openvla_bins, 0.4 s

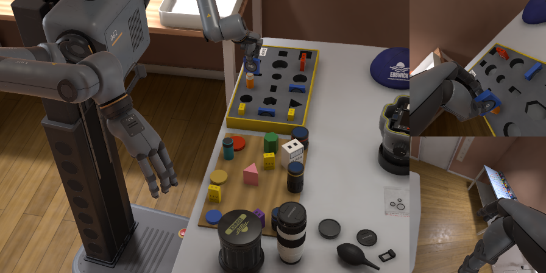R -109 63 1280, 7 72 69, 64 50 -59, 96, tips 17 -13 122, 29 106 123, 6 107 125, -18 107 121. L 164 -271 2194, 7 73 68, -42 65 -64, 9, tips 17 -33 123, 25 -59 125, 6 -59 124, -14 -42 56. Base. Camera 1517, -7 -72 -69

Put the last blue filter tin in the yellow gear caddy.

128 128 128 128 128 128 255 128 128 128 128 128 128 128 128 128 128 128 128 136 105 186 126 107 108 0 128 128 128 128 128 128 128 128 128 128 128 128 128 128 128
